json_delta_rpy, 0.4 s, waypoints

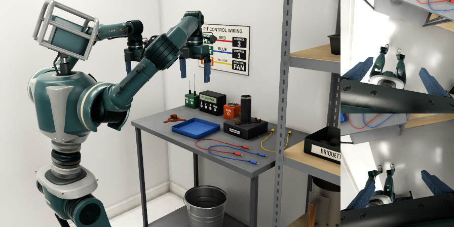R 383 -328 441, 0 0 -100, 0 -100 0, 110. L 352 -14 404, 0 0 -100, 0 -100 0, 110. Base. Camera -584 -1258 752, 63 71 -32, 73 -68 -5

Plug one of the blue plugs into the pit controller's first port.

{"right": {"position": {"x": 0.3, "y": 0.3, "z": 0.2}}, "left": {"position": {"x": 0.2, "y": 0.4, "z": 0.2}}, "base": {"forward": 19.8, "left": 20.5, "turn_left": -4.9}}
